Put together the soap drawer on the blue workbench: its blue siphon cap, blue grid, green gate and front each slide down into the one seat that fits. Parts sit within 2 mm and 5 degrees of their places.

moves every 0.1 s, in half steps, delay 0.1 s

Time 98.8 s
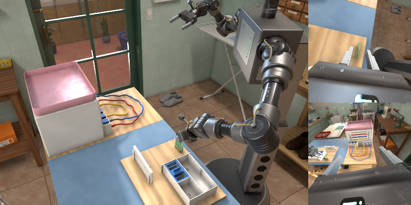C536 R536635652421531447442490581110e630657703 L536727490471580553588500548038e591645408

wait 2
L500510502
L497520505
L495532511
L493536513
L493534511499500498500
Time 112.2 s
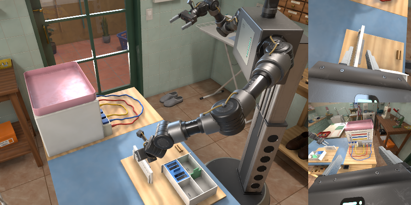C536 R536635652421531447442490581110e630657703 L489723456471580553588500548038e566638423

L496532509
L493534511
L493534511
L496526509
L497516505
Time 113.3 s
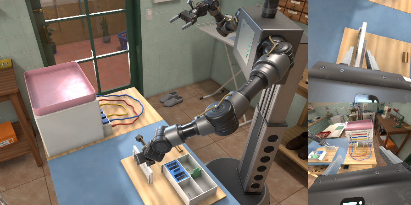C536 R536635652421531447442490581110e630657703 L488731459471580553588500547021e564643428

hold
hold
hold
L500492498
L500478498
L500452500500498500500
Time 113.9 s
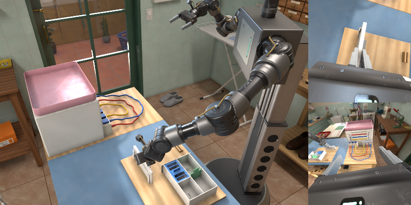C536 R536635652421531447442490581110e630657703 L488730459471580553588500548011e564642427

L502426500500496500500
L508418502500490500500
L516432504500482500500
L523456506500474500500
L528476505502466500500
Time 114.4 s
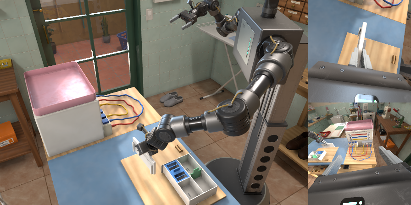C536 R536635652421531447442490581110e630657703 L490714460465580548581501558011e572634416

L530490503502462500500
L532496504502460500500
L532496506500460500500
L533498506500460500500
L533496506500460500500
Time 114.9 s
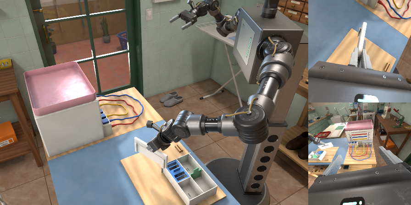C536 R536635652421531447442490581110e630657703 L498712461451580534557500582011e584635409

L534498504502460500500
L534498502500460500500
L534498504500460500500
L534496504500460500500
L534498504500460500500
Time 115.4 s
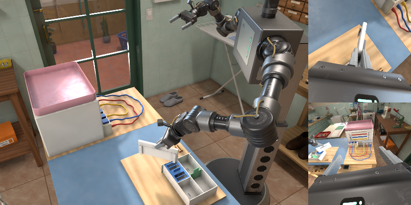C536 R536635651421531447442490581110e630657703 L507712462442580515525500597011e588636407

L536498505500460500500
L536498505500460500500e481500510
L536498503500460500500e473502516
L536498503500460498500
L538500505500460498500
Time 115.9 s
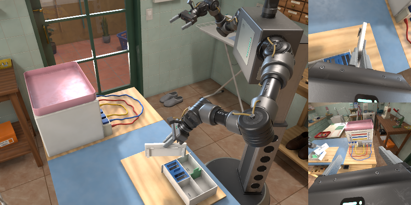C536 R536635652421531447442490581110e630657703 L516711462440580495490499600011e584637409

L538498505499460498500
L534500504498462500500e415498560
L526498502498468500500e413480561
L520500509500476498500e410450566
L518500502499478498500e402420571
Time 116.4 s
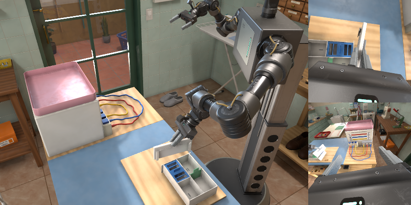C536 R536635652421531447442490581110e630657703 L524711464444580479463498593011e567635421

L517504496497480497500e412422573
L515506491496482499500e434446566
L510516494e464478547
L503522495498494500500e482496524
L501520496e493502513
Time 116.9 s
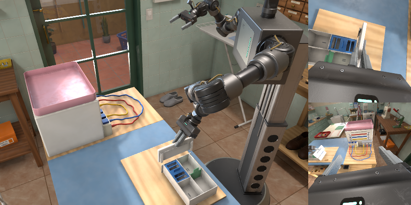C536 R536635652421531447442490581110e630657703 L527714464447580471452500588011e553624434

L502514499e494498509
L502508500e492492506
Le494492507
L500500500
hold
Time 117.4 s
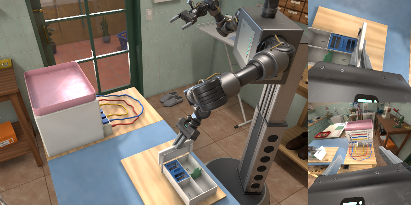C536 R536635652421531447442490581110e630657703 L527716464447580471452500588011e552623436

L500500498
hold
hold
hold
L496500499500500498500
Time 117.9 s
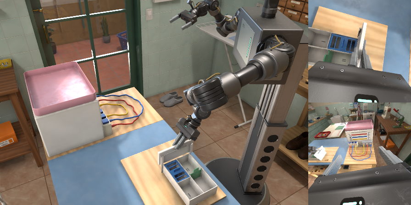C536 R536635652421531447442490581110e630657703 L527716463447580471452500588011e552623436

L494502499501500496500
L494506499
L499508498
L502506499
L504502501
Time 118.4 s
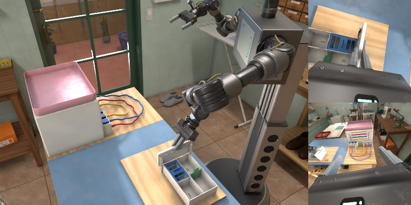C536 R536635651421531447442490581110e630657703 L526718463449581471452500588011e553623434

L503502503
L503502503
L503504503500500502500
L503506503499500504500
L504510501
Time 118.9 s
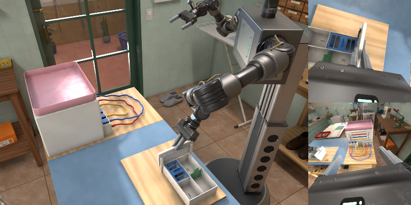C536 R536635652421531447442490581110e630657703 L527719464448580471452500588011e552625436

L502512499
L500510498
L500504498500500500500
hold
hold
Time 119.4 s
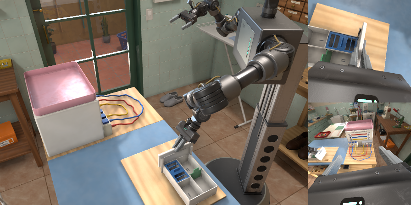C536 R536635652421531447442490581110e630657703 L527720463447580471452500588011e553626435

L500518500
L500538500
L500550500
L500548500e519542488
L500534500e519534488
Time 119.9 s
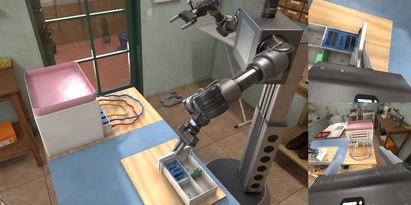C536 R536635652421531447442490581110e630657703 L527729463447580470452500588011e555633435

L502520499e513518491
hold
hold
L502502500
hold
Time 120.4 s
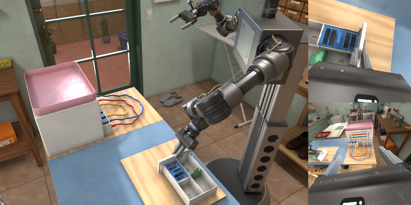C536 R536635652421531447442490581110e630657703 L527731463447580471452500588011e556635433

hold
L502502500500500500527
hold
hold
hold
hold
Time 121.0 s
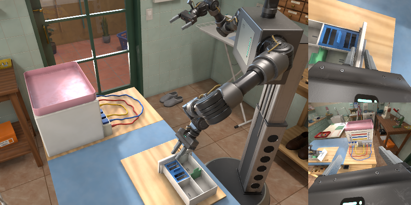C536 R536635652421531447442490581110e630657703 L527732463447580471452500588038e556635434

hold
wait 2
L502486500
L506470501
L505454497
L502444484
